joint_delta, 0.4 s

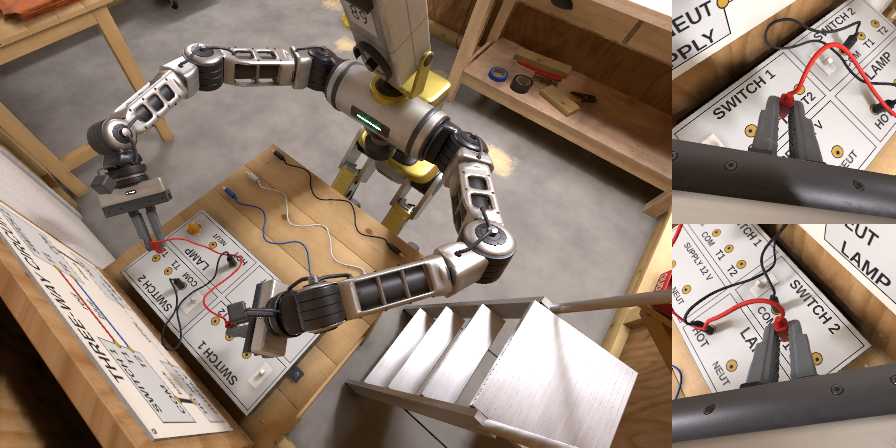R joints 106 29 -98 55 -50 62 -44, 644 -113 123, 33 64 -70, 89 -45 2, 11. L joints 110 34 -103 66 -57 53 -28, 644 128 121, 46 -56 -69, -79 -61 -3, 11. Torso joints 237. Base. Camera 650 340 737, -40 -31 -86, -66 75 4

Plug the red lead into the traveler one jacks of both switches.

R437490532460523450450489 L439498520487508416486489 B500500500
